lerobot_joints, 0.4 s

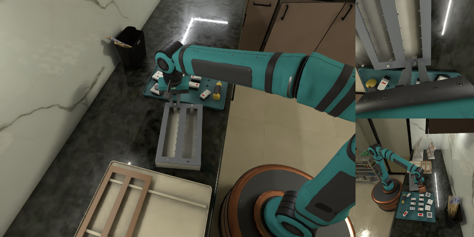R joints 35 4 103 0 73 51, 573 -356 69, -1 0 -100, 100 8 -1, 18. Base. Camera 513 157 692, 6 -57 -82, -100 -6 -3
{"j1.pos": 34.7, "j2.pos": 3.8, "j3.pos": 103.4, "j4.pos": -0.3, "j5.pos": 72.9, "j6.pos": 50.6, "grip.pos": 16, "forward.pos": 0.0, "left.pos": 0.0, "turn_left.pos": 0.0}

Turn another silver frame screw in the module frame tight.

{"j1.pos": 34.7, "j2.pos": 3.7, "j3.pos": 103.6, "j4.pos": -0.2, "j5.pos": 72.5, "j6.pos": -10.2, "grip.pos": 16, "forward.pos": -0.1, "left.pos": -0.1, "turn_left.pos": 0.0}
